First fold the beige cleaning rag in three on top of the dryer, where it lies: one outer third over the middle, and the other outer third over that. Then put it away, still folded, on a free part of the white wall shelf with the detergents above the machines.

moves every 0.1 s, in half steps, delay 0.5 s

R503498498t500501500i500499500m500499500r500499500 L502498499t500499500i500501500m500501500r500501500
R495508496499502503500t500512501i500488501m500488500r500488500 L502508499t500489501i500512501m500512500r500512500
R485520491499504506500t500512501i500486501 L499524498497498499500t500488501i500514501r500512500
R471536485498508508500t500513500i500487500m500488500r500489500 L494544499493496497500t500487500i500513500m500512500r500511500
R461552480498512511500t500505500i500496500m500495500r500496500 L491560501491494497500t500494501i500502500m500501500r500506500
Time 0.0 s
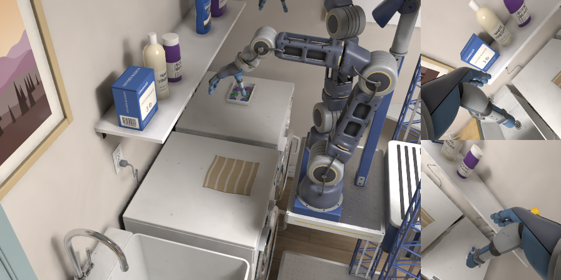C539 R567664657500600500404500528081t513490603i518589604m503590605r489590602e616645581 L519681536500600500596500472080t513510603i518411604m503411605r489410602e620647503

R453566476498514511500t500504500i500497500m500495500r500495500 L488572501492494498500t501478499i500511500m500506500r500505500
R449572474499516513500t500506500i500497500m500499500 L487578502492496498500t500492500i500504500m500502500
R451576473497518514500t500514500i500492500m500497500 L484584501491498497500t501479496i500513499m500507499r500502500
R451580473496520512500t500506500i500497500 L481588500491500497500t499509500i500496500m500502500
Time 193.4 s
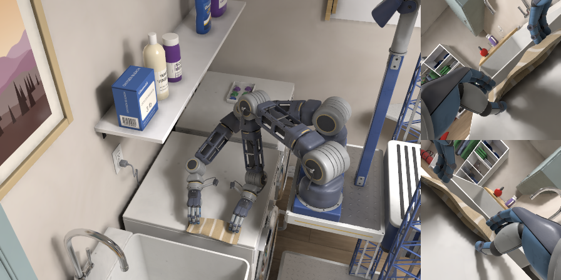C539 R490835532507589455486456411034t513517604i518563605m503564605r490563602e543761615 L525835522471589464529544585034t513484604i517437605m503437605r489437602e545727580

R500500493516500495500t500503500i500496500m500495500 L500502493517500496500t500496500i500504500m500505500
R499502496511500498500t500503500i500496500m500495500r500494500 L500500493512500497500i500504500m500505500r500505500
R501502497t500503500i500496500m500495500r500494500 L501500497503500498500t500496500i500504500m500505500r500505500
R502502499498500501500t500504500i500496500m500495500r500494500 L502500499496500501500t500496500i500505500m500506500r500505500
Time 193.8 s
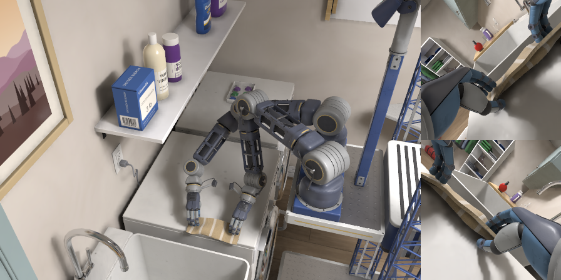C539 R489836531510594466485468406025t513521604i518559605m503559605r490557602e538753610 L525836521475594476531532590028t513480604i517440605m503439605r489442602e543723578

R502500499494500502500t500504500i500495500m500495500r500494499 L502500499494500502500t500496500i500505500m500506499r500505500
R501502502492502503500t500505500i500495500m500495500r500494499 L503500501492500503500t500496500i500505500m500506499r500505500
R501502502492500503500t500505500i500495500m500495500r500494499 L503500501492500503500t500495500i500505500m500506499r500506500
R503502501494500502500t500506500i500495500m500494500r500494500 L503500501494500502500t500495500i500505500m500506500r500506500
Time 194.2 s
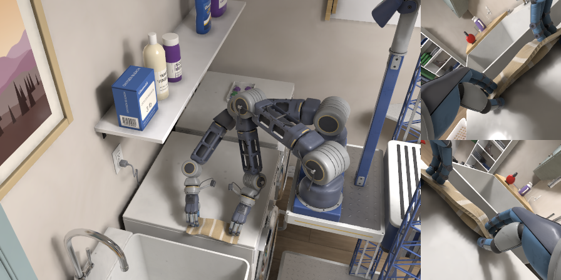C539 R489836530513596476484478404017t513524604i518553605m504553605r490551603e536749606 L525836520478596485531521593017t513476604i517446605m504446606r489449602e541721576

R503502501496500501500t500507500i500494500m500494500r500494500 Lt500494500i500505500m500506500r500506500
Rt500504499i500494499m500498499r500494499 L503500501498500501500t500494499i500506499m500501499r500505500
Rt500503499i500493498r500498499 Li500507498
Rt500509498i499496499m500497499r501497499 Lt499498499i500508498
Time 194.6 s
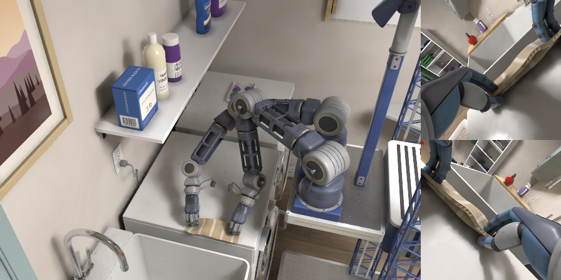C539 R488836530512595472484474405010t513527605i518548605m504550606r489546602e537752608 L525836520476595481531526591010t513473605i517451605m503449606r489454602e542723577

Rt500514496i499494498m500496499r501497499 Lt500494498i500505498m500504499r501500499
Rt501519494i499491496m500495498r501496498 Lt500488496i499507497m500505499
Rt501519494 Lt501483494i499509496m500505498
Rm500495498
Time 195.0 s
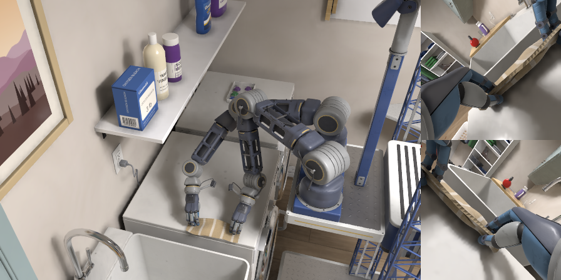C539 R488836530511594469485471406006t513527606i518544606m503546606r489542603e537753608 L525836520476595478531529591005t513470605i518454606m503451606r489461603e543723578

hold
Rt501517494
R501504502
R502496503 L502492499
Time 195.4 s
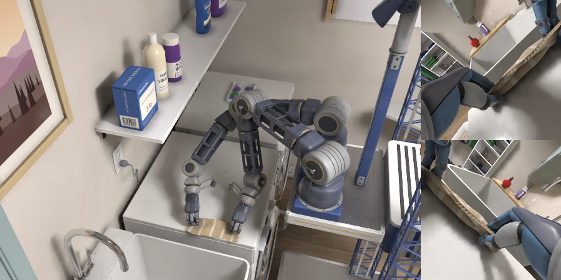C539 R488836530511594469485471406003t513529605i518545606m503545606r489542603e537753608 L525836520475594478531529591003t513469605i518454606m503453605r490461602e543723578

R503486505 L502484499
R504474507498502501500 L501474502498502501500
R504464507 L503464505
R506454508497500499500r501497499 L504454507498500501500
R505448511496500501500 L506448508496500501500
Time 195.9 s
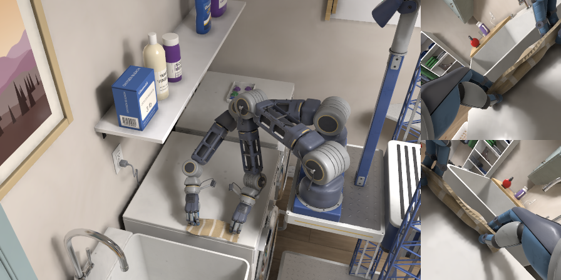C539 R488835530511594469485471406002t513530605i519545606m503545606r489542603e537752609 L525836520476595478531529591001t513468605i518454606m503454605r490460602e543723578

R505442511 L505444511496500501500
R505440511497500502500 L505440511497500502500
R507444510496498501500 L505444511497500502500
R506452508 L504452509
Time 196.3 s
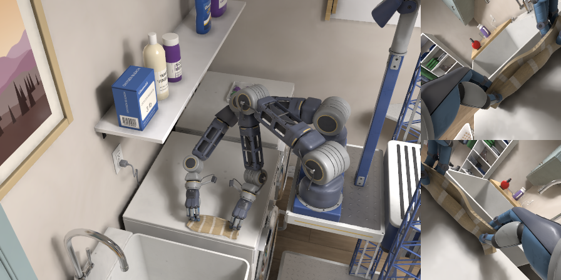C539 R489827532511594467484469406001t513531605i519545606m503544605r489541603e538747613 L525827522475594477531530590001t513468604i519454606m503454605r490460602e545715578

R503470505498500501500 L503470505
R503488501
hold
hold
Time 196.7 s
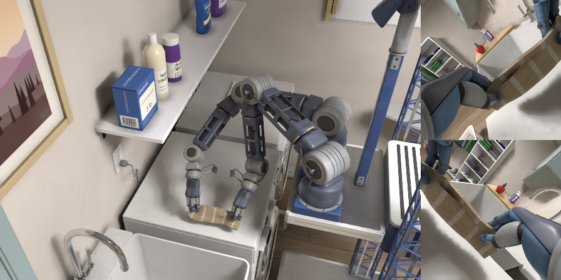C539 R490816534510593465485467407001t513531605i519545606m503544605r490541603e540739618 L526816524474593475531533589001t513468604i519454606m503454605r490460602e548703576

hold
hold
hold
R501498502
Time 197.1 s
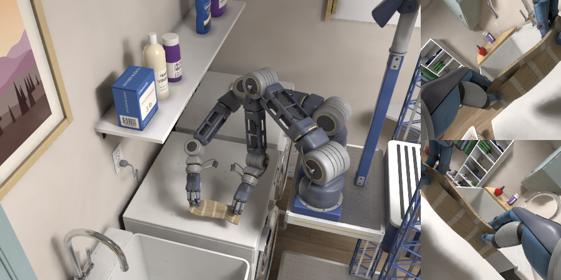C539 R490812535510593464485466407001t513531605i519545606m503544605r490541603e541736620 L526812525474593475531533589001t513468604i519454606m503454605r490460602e550699575

hold
hold
hold
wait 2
R502492518499502498500 L504490517497502499500
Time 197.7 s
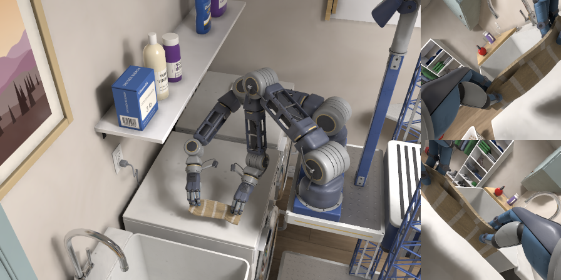C539 R490812535510593464485466407001t513531605i519545606m503544605r490541603e541736620 L526812525474593475531533589001t513468604i519454606m503454605r490460602e550699575

R505486537497506499500 L503482534494506499500
R508478555494508499500 L505476547494508499500
R510474565494510499500 L505470552497510499500
R514468575496512498500 L508464559496512498500
R517464580496514498500 L510458566494514499500
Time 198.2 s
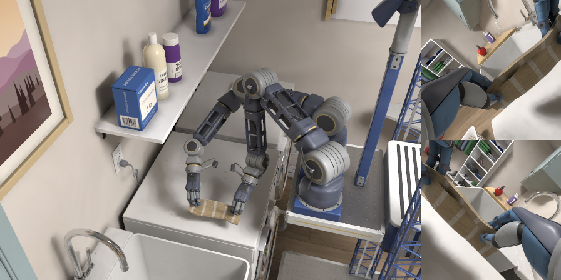C539 R490812536510593464485466407001t513531605i519545606m503544605r490541603e542736621 L526812525474593474531533589001t513468604i519454606m503454605r490460602e550698575

R518460586496514498500 L511454567497514499500
R521458587496514498500 L512454566497514499500
R522454581497514499500 L513452563497516499500
R523454578499516498500 L514452561498516497500
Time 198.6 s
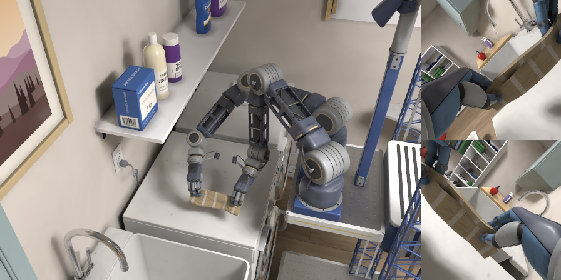C539 R491807549508591460478463410001t513531605i519545606m503544605r490541603e550733632 L527806536473592473537536585001t514468604i519454606m503454605r490460602e556691575

R526452579499516498500 L514450561499516498500
R528452579499516498500 L515448559500516500500
R530450578499516498500 L517448558499516498500
R529448577499516498500 L517446558499516498500
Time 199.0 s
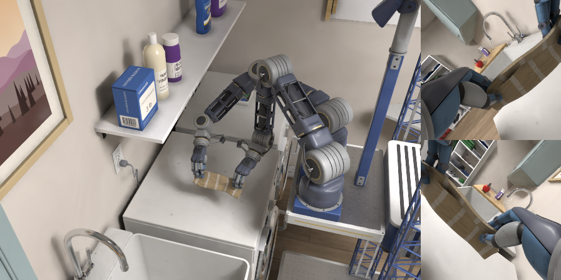C539 R495798568505590457467461414001t513531605i519545606m503544605r490541603e564727644 L529797551471592473547538580001t514468604i519454606m503454605r490460602e564683573

R530446574499516498500 L516446557500518500500
R530446571499518498500 L516446554500518500500
R531446568499518498500 L515446552500518500500
R532446570502516499500 L515444552502518499500
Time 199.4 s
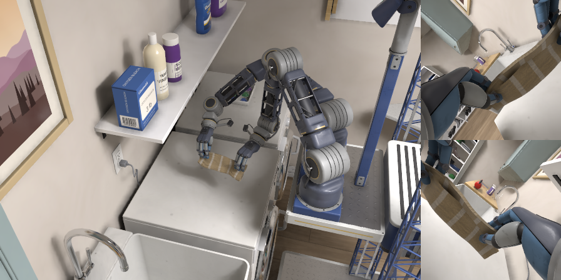C539 R501788586500590456456461419001t513531605i519545606m503544605r490541603e579718653 L532786565469592476557538573001t514468604i519454606m503454605r490460602e571675570

R532442570502516499500 L514442551502518499500
R532440570500518500500 L514440553500518500500
R534440569500520500500 L513440552500518500500
R531440566499520498500 L513440549500518500500
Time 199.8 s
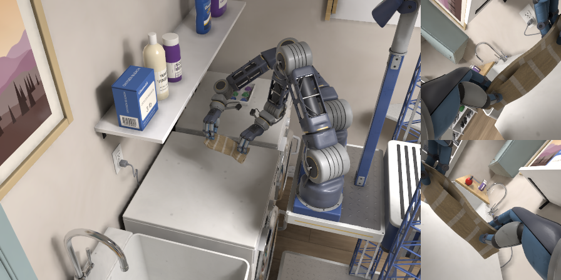C539 R507776602495589456445460426001t513531605i519545606m503544605r490541603e594709656 L535774578467592480566538564001t514468604i519454606m503454605r490460602e577668565

R530440564499518498500 L510438548500520500500
R531438566500518500500 L509436549502520499500
R530436564503518501500 L509436549502520499500
R527434563500520500500 L506436549501520502500
